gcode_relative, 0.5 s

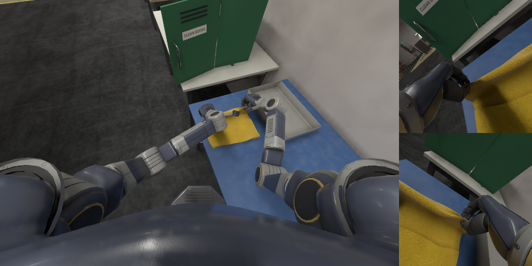R 609 -271 79, 18 8 -98, 94 27 20, 3, tips 17 42 122, 21 60 125, 4 61 125, -13 56 121, -27 58 109. L 547 -55 78, 20 2 -98, -94 -27 -20, 1, tips 17 -43 121, 21 -60 125, 4 -59 125, -13 -54 121, -27 -56 109. Base. Head 0 62. Camera 98 -1 716, 47 0 -88, 0 -100 0

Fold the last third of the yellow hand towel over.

T1 G91 G1 X-31.2 Y-7.9 Z7.7 A2.2 B-6.9 C0.2 S0.0
T1 M100 (ring) 0.0 -0.9 0.0
T2 G91 G1 X-30.7 Y-8.9 Z6.8 A2.4 B-6.7 C-0.2 S0.0
